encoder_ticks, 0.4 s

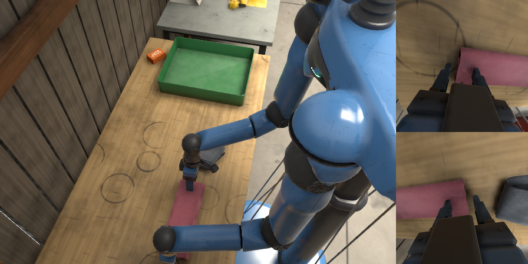R joints -28 -1 87 7 -82 27, 384 -25 30, 0 14 -99, 0 -99 -14, 53. L joints 13 -6 92 8 -88 -13, 385 254 31, -1 -14 -99, 0 -99 14, 53. Torso joints 812. Base. Camera 223 586 1222, 13 -58 -81, -98 -21 0
1732,2035,3035,2128,1115,2357,53,2194,1982,3091,2137,1045,1896,53,812,0,0,2048

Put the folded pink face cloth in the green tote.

1732,2046,2987,2129,1149,2353,43,2192,1987,3051,2137,1086,1893,43,812,0,0,2048
